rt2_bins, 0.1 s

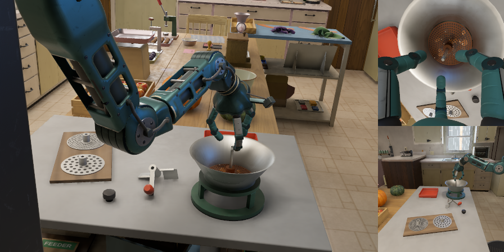R 588 -171 989, 21 -7 -97, -82 53 -22, 56, tips 0 -36 152, 32 18 152, -31 18 152. Base. Camera -359 -354 1430, 87 28 -40, 33 -94 5

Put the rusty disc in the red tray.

0 128 128 125 128 128 128 162 128 130 128 127 127 128 129 127 128 128 128 128
